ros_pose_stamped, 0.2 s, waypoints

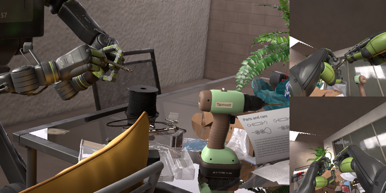R 537 -50 246, 17 97 -20, 69 3 72, 0, tips 15 46 122, 25 51 126, 4 45 122, -11 43 56, -22 42 51. L 561 6 228, 100 -3 -1, -2 -40 -92, 17, tips 17 -25 106, 17 -69 108, 6 -44 74, -10 -40 66, -22 -39 59. Camera 1436 -1062 481, -57 78 -24, 80 60 7
right_pose: {position: {x: 0.5374, y: -0.0496, z: 0.2456}, orientation: {x: -0.340, y: -0.695, z: -0.608, w: 0.177}}
right_gripper: {position: 0.0000}
right_thumb: {thumb_x: 0.0154, thumb_y: 0.0458, thumb_z: 0.1225}
right_index: {index_x: 0.0248, index_y: 0.0508, index_z: 0.1257}
right_middle: {middle_x: 0.0044, middle_y: 0.0447, middle_z: 0.1224}
right_ring: {ring_x: -0.0105, ring_y: 0.0431, ring_z: 0.0558}
right_little: {little_x: -0.0219, little_y: 0.0417, little_z: 0.0511}
left_pose: {position: {x: 0.5614, y: 0.0061, z: 0.2285}, orientation: {x: -0.589, y: 0.397, z: -0.594, w: 0.378}}
left_gripper: {position: 0.0166}
left_thumb: {thumb_x: 0.0168, thumb_y: -0.0248, thumb_z: 0.1062}
left_index: {index_x: 0.0170, index_y: -0.0691, index_z: 0.1076}
left_middle: {middle_x: 0.0058, middle_y: -0.0436, middle_z: 0.0740}
left_ring: {ring_x: -0.0099, ring_y: -0.0403, ring_z: 0.0657}
left_little: {little_x: -0.0216, little_y: -0.0395, little_z: 0.0594}

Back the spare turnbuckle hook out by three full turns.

right_pose: {position: {x: 0.5371, y: -0.0496, z: 0.2455}, orientation: {x: -0.336, y: -0.696, z: -0.610, w: 0.176}}
right_thumb: {thumb_x: 0.0176, thumb_y: 0.0607, thumb_z: 0.1159}
right_index: {index_x: 0.0209, index_y: 0.0402, index_z: 0.1216}
right_middle: {middle_x: 0.0048, middle_y: 0.0406, middle_z: 0.1200}
right_ring: {ring_x: -0.0107, ring_y: 0.0435, ring_z: 0.0556}
right_little: {little_x: -0.0213, little_y: 0.0410, little_z: 0.0514}
left_pose: {position: {x: 0.5627, y: 0.0039, z: 0.2258}, orientation: {x: -0.591, y: 0.392, z: -0.609, w: 0.354}}
left_gripper: {position: 0.0163}
left_thumb: {thumb_x: 0.0174, thumb_y: -0.0272, thumb_z: 0.1063}
left_index: {index_x: 0.0174, index_y: -0.0666, index_z: 0.1076}
left_middle: {middle_x: 0.0058, middle_y: -0.0437, middle_z: 0.0742}
left_ring: {ring_x: -0.0099, ring_y: -0.0404, ring_z: 0.0654}
left_little: {little_x: -0.0214, little_y: -0.0395, little_z: 0.0595}
